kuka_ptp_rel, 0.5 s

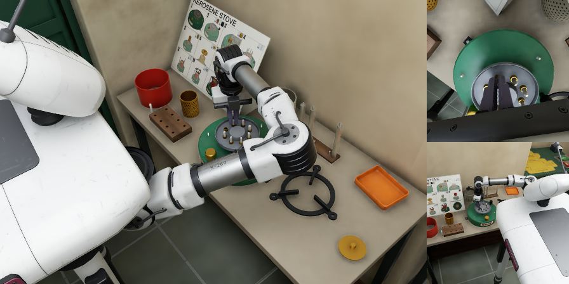R joints 34 107 -88 114 -74 86 17, 643 186 922, 0 0 -100, 89 -45 0, 5. Torso joints 579. Base. Camera 152 -546 1773, 34 59 -73, 82 -56 -8

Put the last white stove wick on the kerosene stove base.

PTP_REL {A1 0.14, A2 0.45, A3 0.67, A4 -0.24, A5 0.67, A6 0.47, A7 -0.22}
GRIP(16.9)
